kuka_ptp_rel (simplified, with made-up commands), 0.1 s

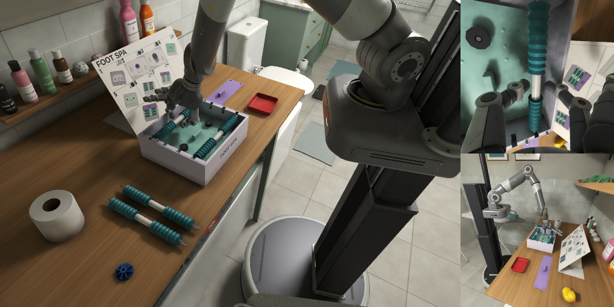R joints -19 51 -32 115 96 20 -82, 625 -106 97, 35 -13 -93, 88 -30 37, 28, tips 0 -27 176, 30 124 157, 0 25 178, -30 125 157. Torso joints 920. Base. Camera 317 683 731, 10 -71 -69, -98 -19 6

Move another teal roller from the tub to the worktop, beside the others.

GRIP(26.4)
SET_thumb({thumb_x 0.0, thumb_y 3.5, thumb_z 0.5})
SET_index({index_x 0.0, index_y 1.0, index_z -1.0})
SET_middle({middle_x 0.0, middle_y -2.4, middle_z 0.4})
